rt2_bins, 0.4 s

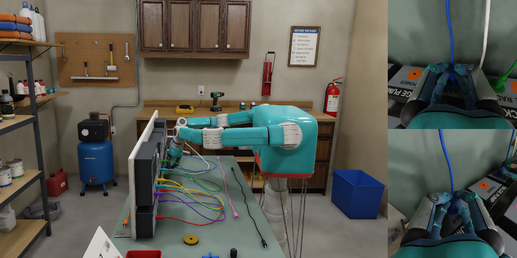R 603 -248 47, 17 64 -75, 65 50 57, 10, tips 0 -8 122, 10 0 123, 0 15 124, -14 0 124. L 578 -7 48, 25 -15 -96, -73 61 -29, 9, tips 0 8 122, 8 0 122, 0 -14 123, -14 0 124. Base. Camera 364 1468 626, 6 -97 -24, -100 -7 2

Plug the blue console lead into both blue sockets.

0 137 129 128 128 129 128 255 128 132 125 123 128 122 128 123 123 134 128 122 138 129 128 128 128 128 255 128 126 126 124 128 125 128 132 125 131 128 125 128 128 128
